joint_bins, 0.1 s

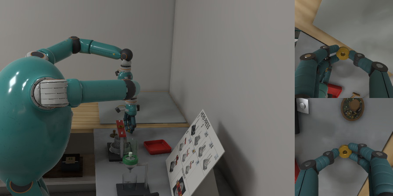R joints 100 10 -88 59 93 -75 -21, 488 104 836, 0 0 -100, 0 100 0, 17, tips 0 -17 144, 12 16 146, -12 17 146. L joints 95 69 -80 90 -82 84 57, 519 283 958, 0 1 -100, 97 26 0, 17, tips 0 17 144, 12 -18 146, -12 -16 145. Torso joints 467. Base. Camera -222 -1668 1655, 39 86 -32, 92 -40 5

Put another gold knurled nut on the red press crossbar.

128 132 129 129 128 127 117 3 128 128 128 128 128 128 128 128 128 130 129 129 144 128 128 143 5 128 128 128 128 128 128 128 128 128 128 128 128 128
